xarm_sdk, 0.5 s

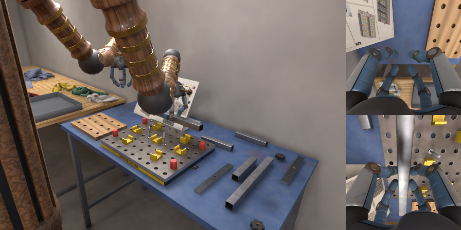R 621 47 998, -1 0 -100, -71 70 0, 38, tips 0 -29 178, 28 4 178, 3 28 178, -28 -3 178. L 681 513 1056, 0 0 -100, -71 -71 0, 42, tips 0 31 179, 31 0 179, 0 -30 179, -31 0 179. Base. Camera -163 -663 1454, 69 61 -39, 67 -74 1
right.set_servo_cartesian([620.7, 46.9, 997.9, 179.9, -0.5, -134.7])
right.set_gripper_position(165)
right.move_thumb(0.0, -29.4, 178.0)
right.move_index(28.3, 3.6, 177.7)
right.move_middle(2.7, 28.1, 177.7)
right.move_ring(-27.7, -3.1, 177.7)
left.set_servo_cartesian([680.7, 512.5, 1056.5, 179.9, -0.3, -45.0])
left.set_gripper_position(181)
left.move_thumb(0.0, 30.9, 179.1)
left.move_index(30.9, 0.1, 179.0)
left.move_middle(-0.3, -30.3, 179.2)
left.move_ring(-31.0, -0.2, 178.7)
base.move(0.0, 0.0, 0.0)

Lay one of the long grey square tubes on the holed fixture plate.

right.set_servo_cartesian([617.9, 49.3, 957.7, 180.0, -0.1, -135.2])
right.set_gripper_position(99)
right.move_thumb(0.0, -15.6, 171.1)
right.move_index(12.3, -10.5, 169.7)
right.move_middle(-9.7, 12.8, 169.4)
right.move_ring(-12.5, 9.6, 170.4)
left.set_servo_cartesian([681.2, 512.1, 1056.4, 180.0, -0.2, -45.0])
left.set_gripper_position(183)
left.move_thumb(0.0, 31.0, 179.1)
left.move_index(31.0, 0.1, 179.0)
left.move_middle(-0.3, -30.4, 179.2)
left.move_ring(-31.1, -0.2, 178.7)
